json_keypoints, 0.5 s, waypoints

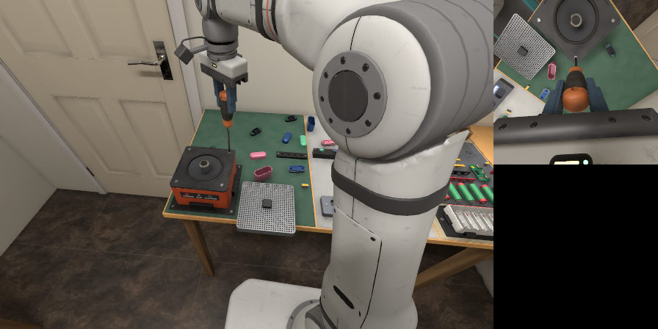R 476 280 265, 0 0 -100, 61 79 0, 31. Base. Head 8 48. Camera 1 161 580, 66 9 -74, 14 -99 0
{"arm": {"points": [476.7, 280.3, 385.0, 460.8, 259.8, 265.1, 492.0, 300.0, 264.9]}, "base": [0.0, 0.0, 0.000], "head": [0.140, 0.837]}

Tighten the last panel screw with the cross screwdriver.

{"arm": {"points": [475.9, 279.1, 381.8, 455.9, 273.9, 261.8, 496.1, 284.5, 261.8]}, "base": [0.3, 0.0, 0.000]}
